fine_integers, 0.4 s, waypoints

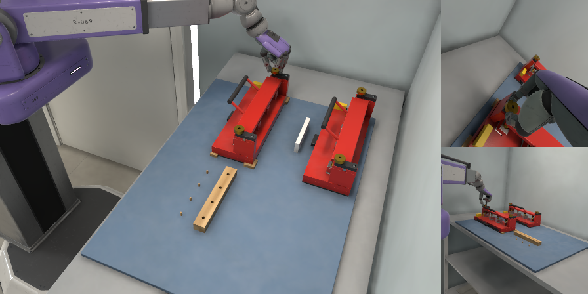R 605 469 126, -1 1 -100, 99 17 -1, 2, tips 13 31 121, 16 65 123, 7 33 70, -8 29 64, -17 31 57. Base. Camera 943 -554 820, -33 64 -69, 89 46 0
60492,46919,12617,-20226,-23903,-17,229,1298,3138,12089,1625,6460,12259,728,3275,6997,-760,2898,6384,-1718,3131,5655,0,0,0

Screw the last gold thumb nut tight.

60454,46832,12610,-21564,-22728,-4,0,2147,6042,10691,2137,3158,10949,723,3240,7043,-777,2918,6258,-1627,3079,5789,-9,20,5
